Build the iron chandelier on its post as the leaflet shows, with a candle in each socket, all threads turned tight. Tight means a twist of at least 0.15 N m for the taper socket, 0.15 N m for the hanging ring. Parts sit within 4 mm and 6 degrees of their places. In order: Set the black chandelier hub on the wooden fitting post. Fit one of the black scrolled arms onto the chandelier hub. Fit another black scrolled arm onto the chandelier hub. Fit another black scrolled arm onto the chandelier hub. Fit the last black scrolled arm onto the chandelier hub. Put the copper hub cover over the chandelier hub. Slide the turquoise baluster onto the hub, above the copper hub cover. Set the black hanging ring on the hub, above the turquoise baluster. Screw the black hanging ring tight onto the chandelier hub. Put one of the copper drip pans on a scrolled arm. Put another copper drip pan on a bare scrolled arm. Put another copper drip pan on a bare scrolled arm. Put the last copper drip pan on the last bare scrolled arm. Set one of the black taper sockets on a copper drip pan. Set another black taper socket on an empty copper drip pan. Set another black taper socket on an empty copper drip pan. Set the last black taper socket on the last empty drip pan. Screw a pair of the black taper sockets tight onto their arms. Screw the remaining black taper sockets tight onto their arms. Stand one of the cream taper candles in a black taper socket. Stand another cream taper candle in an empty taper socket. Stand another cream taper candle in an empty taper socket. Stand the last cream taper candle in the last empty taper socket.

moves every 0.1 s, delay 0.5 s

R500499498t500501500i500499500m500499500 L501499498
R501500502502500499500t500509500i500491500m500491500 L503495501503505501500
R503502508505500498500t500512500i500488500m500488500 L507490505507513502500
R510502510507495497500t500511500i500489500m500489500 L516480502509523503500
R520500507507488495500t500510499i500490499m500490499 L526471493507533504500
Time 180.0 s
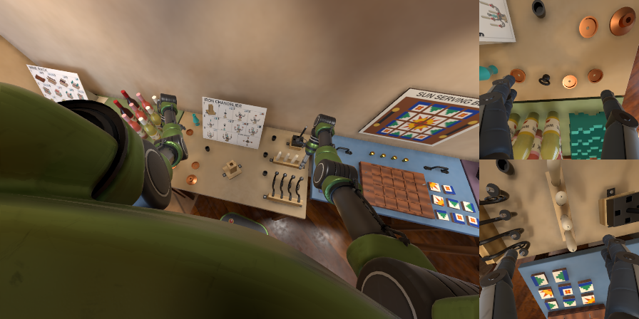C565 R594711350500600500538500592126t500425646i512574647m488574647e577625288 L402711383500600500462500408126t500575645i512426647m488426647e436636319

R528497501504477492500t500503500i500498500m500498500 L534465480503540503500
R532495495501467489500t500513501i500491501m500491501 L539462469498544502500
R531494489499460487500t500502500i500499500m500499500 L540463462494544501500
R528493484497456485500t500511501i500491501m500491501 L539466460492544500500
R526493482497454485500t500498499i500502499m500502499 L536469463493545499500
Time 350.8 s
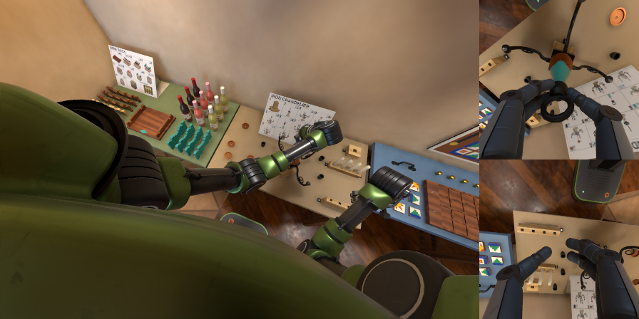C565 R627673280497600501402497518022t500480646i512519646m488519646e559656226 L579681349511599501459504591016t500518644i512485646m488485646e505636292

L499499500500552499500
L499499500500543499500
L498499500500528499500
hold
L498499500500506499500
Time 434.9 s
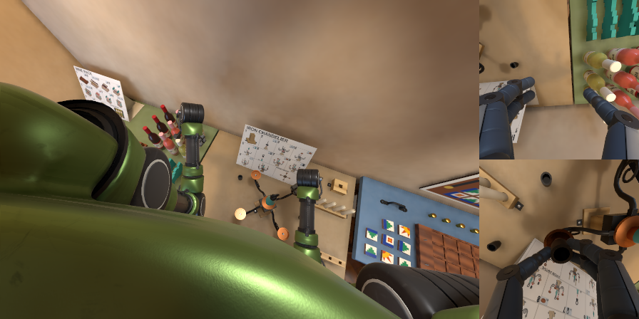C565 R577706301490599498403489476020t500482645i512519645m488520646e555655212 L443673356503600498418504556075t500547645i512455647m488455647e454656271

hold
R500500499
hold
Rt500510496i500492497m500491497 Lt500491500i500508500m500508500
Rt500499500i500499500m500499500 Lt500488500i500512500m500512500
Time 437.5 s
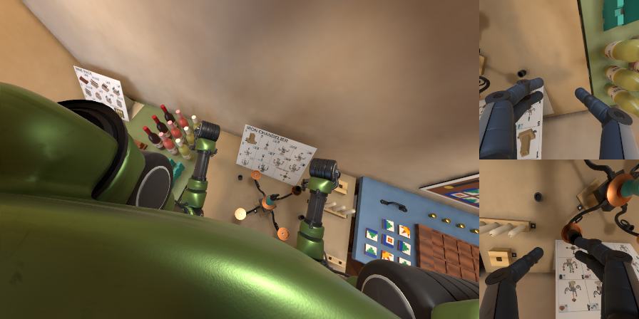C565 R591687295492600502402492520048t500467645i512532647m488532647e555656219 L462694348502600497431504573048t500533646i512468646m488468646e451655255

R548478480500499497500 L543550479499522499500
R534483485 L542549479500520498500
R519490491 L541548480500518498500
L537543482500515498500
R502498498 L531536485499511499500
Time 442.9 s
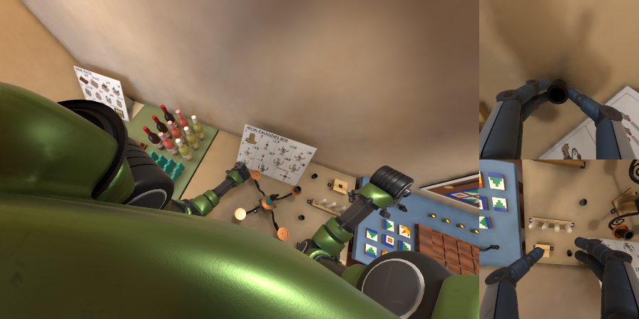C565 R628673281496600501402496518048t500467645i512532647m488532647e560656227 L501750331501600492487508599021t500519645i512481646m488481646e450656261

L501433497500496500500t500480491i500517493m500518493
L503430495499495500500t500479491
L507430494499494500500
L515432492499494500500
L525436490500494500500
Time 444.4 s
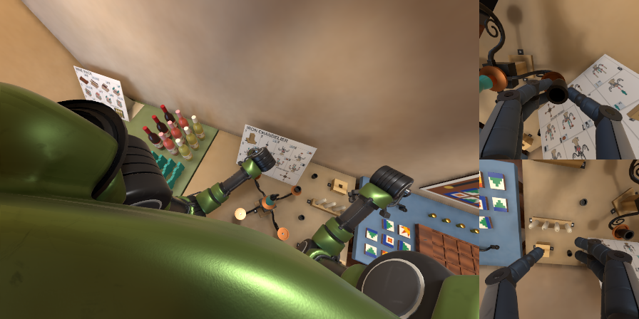C565 R628673281496600501402496518048t500467645i512532647m488532647e560656227 L522698325502600493471508595020t500518644i512482646m488481646e455656266

hold
hold
hold
hold
hold
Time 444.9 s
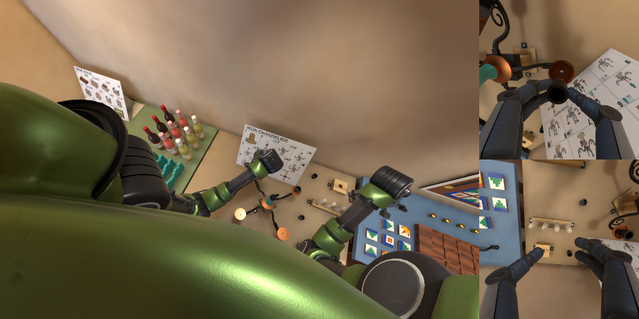C565 R628673281496600501402496518048t500467645i512532647m488532647e560656227 L526697324502600493470508595020t500518644i512482646m488481646e457656267

L498499499
hold
hold
L498500500
hold
hold
L499499499
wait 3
L493507498499500499500
L488515497
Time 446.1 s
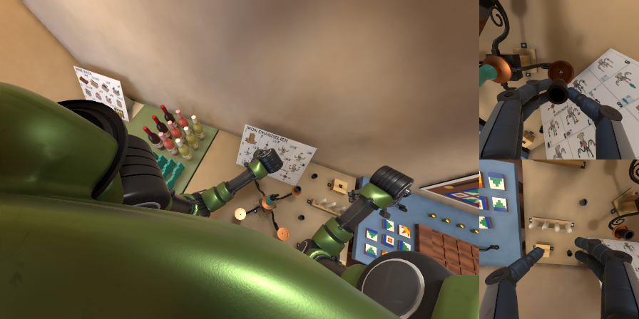C565 R628673281496600501402496518048t500467645i512532647m488532647e560656227 L525698324502600493470508595020t500518644i512482646m488481646e457656267

L488518497
L492515497
L496512498
L498510499
L500507499
hold
L499501499
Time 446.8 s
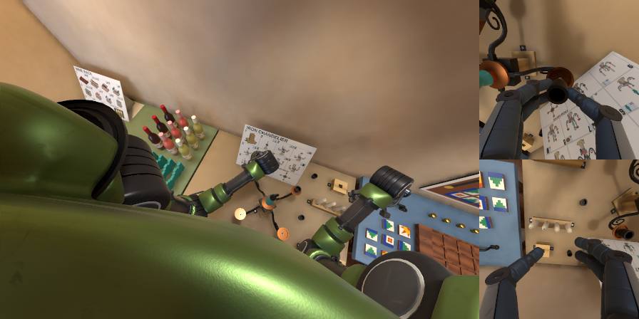C565 R628673281496600501402496518048t500467645i512532647m488532647e560656227 L523702323503600492471509595020t500518644i512482646m488481646e454656265

hold
hold
L499500499500513500500
L500500499500528500500
L500500499500545500500
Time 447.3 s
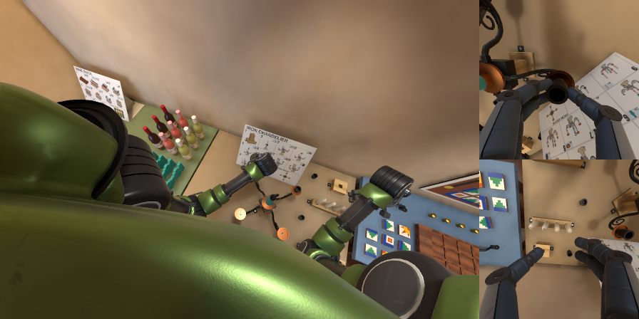C565 R628673281496600501402496518048t500467645i512532647m488532647e560656227 L522705323503600492471509595019t500518644i512482646m488482646e453656265

L501500499500556500500
L501499499500556499500
L501499499500549499500
L500499499501533499500
hold
hold
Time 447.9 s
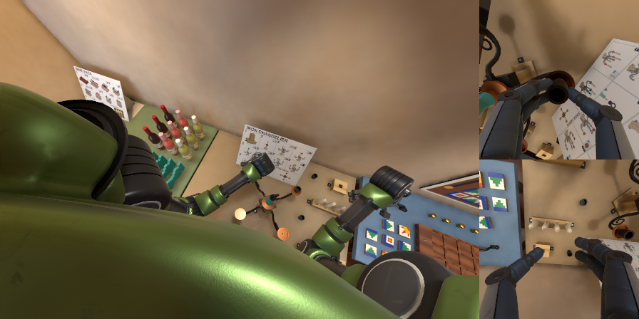C565 R628673281496600501402496518048t500467645i512532647m488532647e560656227 L523705323498600490511510599019t500518644i512482646m488482646e450656262

hold
hold
hold
Lt500490496i500509497m500509497
Lt500501500i500501500m500501500
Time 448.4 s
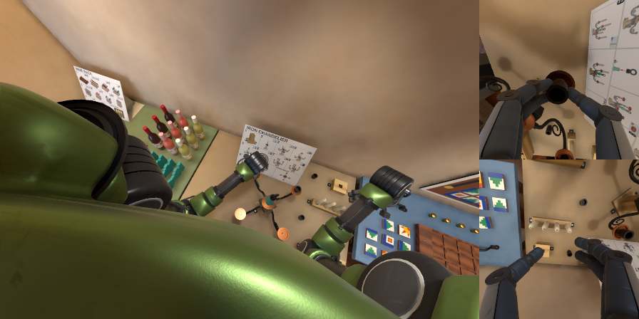C565 R628673281496600501402496518048t500467645i512532647m488532647e560656227 L523705323495600493553509584019t500518644i512482646m488482646e447656260

Lt500502500i500499500m500499500
Lt500502500i500497500m500497500
Lt500503500i500496500m500496500
Lt500508500i500492500m500491500
Lt500511500i500488500m500487499
Lt500509501i500491501m500491500
L499500499
Li500498500
R498506504500499500500 L499494499t500501500
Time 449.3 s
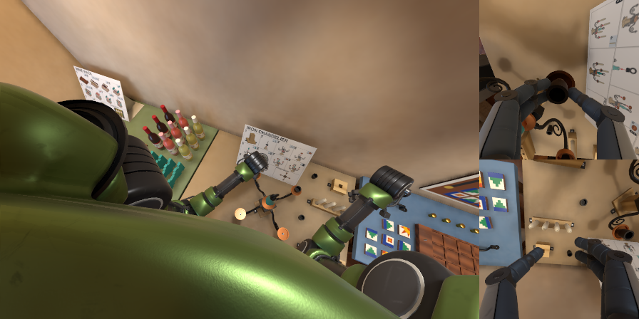C565 R628673281496600501402496518048t500467645i512532647m488532647e560656227 L523705323495600493553509584030t500524645i512477646m488477647e447656260

R498517513500497500500 L499484499
R497530524500495500500 L495472501500497500500
R496542534500492501500 L488463504500491500500
R496550540500488501500 L475461510500483500500
R495555543500485501500 L460465516500475500500
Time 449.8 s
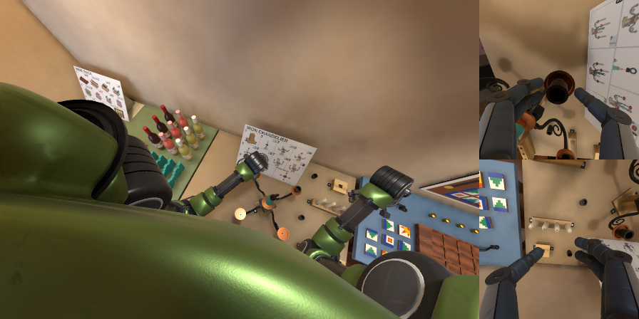C565 R628673281496600501402496518048t500467645i512532647m488532647e560656227 L523705323495600493553509584047t500532646i512468647m488468647e447656260

R495556544501483501500 L447473521501468500500
R494556545501481501500 L440480523501464500500
R494556545501480501500 L437484524502462500500
R495557545501479501500 L436487525502461500500
R495557545501479501500 L436488526502460501500
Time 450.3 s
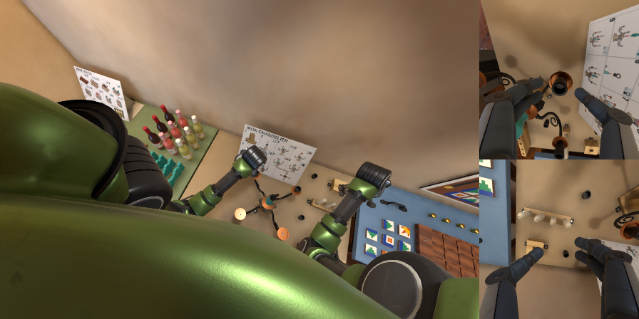C565 R627690294495600499400495506048t500467645i512532647m488532647e561656230 L516692326497600492540508591048t500533645i512468646m488468647e447656260

R496557546501480501500 L436488526501460501500
R496556545501481501500 L436488526501460502500
R496555544501483501500 L436487526501461502500
R496550540501486500500 L436486525501463502500
R496541534502490500500 L436485525501466502500
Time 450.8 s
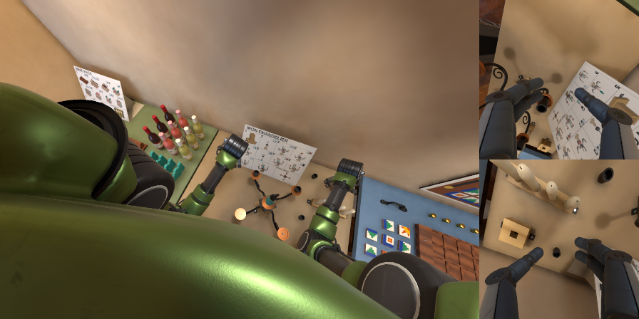C565 R625714313494600497403493478048t500467645i512532647m488532647e565654238 L492685336502600493488507599048t500533645i512468646m488468647e447655255

R497528524502494500500 L437483525501469502500
R498515513 L438482524501473502500
L444483521501478502500
L453485518501484502500
L466489513501490501500
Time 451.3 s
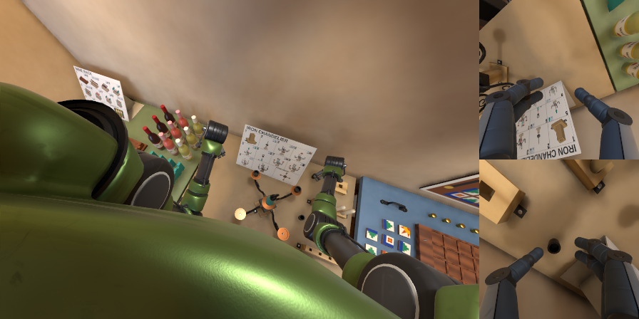C565 R623736330493600495410492457048t500467645i512532647m488532647e572649253 L466680347504600496439506579048t500533645i512468646m488468647e452656258

L480493507
L491497502500498501500
L497499500500499501500
hold
hold
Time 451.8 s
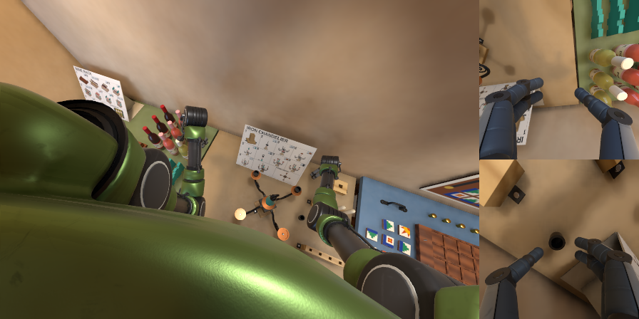C565 R623739334493600497411492454048t500467645i512532647m488532647e574647257 L445673355504600498419504558048t500533645i512468646m488468647e454656269

hold
hold
L500499499
L501499499
hold
hold
